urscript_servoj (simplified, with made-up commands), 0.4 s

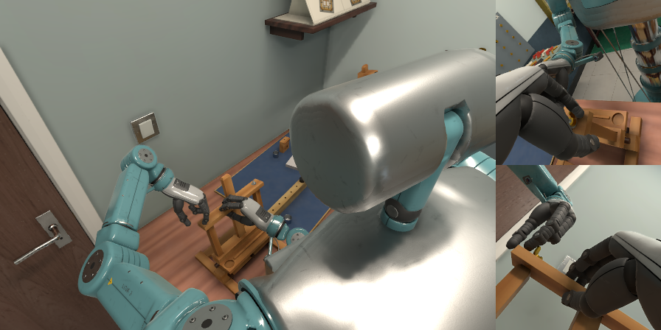R joints 10 12 -49 96 67 23 -53, 464 48 1053, 79 49 -36, 33 14 93, 8, tips 15 35 124, 26 58 125, 8 59 125. L joints 66 24 -53 65 99 -104 -79, 456 145 1074, -14 1 -99, 50 86 -6, 17, tips 15 -24 125, 15 -69 125, 6 -43 74. Torso joints 436. Base. Camera -80 253 1696, 68 -36 -64, -50 -86 -6
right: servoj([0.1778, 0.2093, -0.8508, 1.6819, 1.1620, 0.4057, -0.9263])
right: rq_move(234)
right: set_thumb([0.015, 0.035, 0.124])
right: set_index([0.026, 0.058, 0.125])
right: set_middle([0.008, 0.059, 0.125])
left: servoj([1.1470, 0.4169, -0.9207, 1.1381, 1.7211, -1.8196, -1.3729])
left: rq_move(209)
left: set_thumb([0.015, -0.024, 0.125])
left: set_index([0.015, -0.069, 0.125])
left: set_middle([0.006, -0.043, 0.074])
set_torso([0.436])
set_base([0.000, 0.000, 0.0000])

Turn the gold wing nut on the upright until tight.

right: servoj([0.1734, 0.2116, -0.8519, 1.6766, 1.1652, 0.3973, -0.9294])
right: rq_move(255)
right: set_thumb([0.019, 0.062, 0.112])
right: set_index([0.021, 0.041, 0.118])
right: set_middle([0.005, 0.041, 0.116])
left: servoj([1.1628, 0.4060, -0.9225, 1.0844, 1.7135, -1.8272, -1.4071])
left: rq_move(208)
left: set_thumb([0.015, -0.023, 0.125])
left: set_index([0.014, -0.070, 0.125])
left: set_middle([0.006, -0.043, 0.073])
